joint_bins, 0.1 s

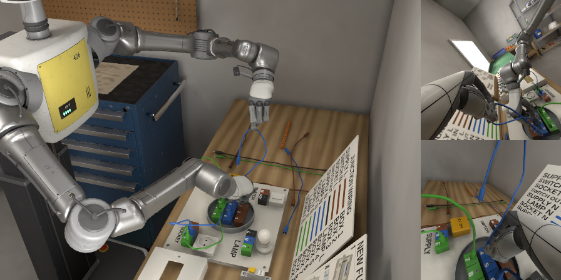R joints 50 29 -65 94 61 -44 28, 606 70 61, -26 28 -93, 68 73 3, 0, tips 17 43 134, 18 63 135, 7 48 68, -11 47 60. L joints 52 56 -37 105 104 -57 -31, 648 137 289, 7 -33 -94, -20 92 -34, 0, tips 19 -46 123, 19 -58 124, 7 -49 68, -11 -47 60. Torso joints 800. Base. Camera 912 -895 966, -30 77 -56, 94 35 -3

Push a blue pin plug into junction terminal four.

128 128 128 127 128 128 127 1 128 128 128 128 128 128 128 128 128 128 128 128 128 128 128 128 128 128 128 0 128 128 128 128 128 128 128 128 128 128 128 128 128 128 128 128
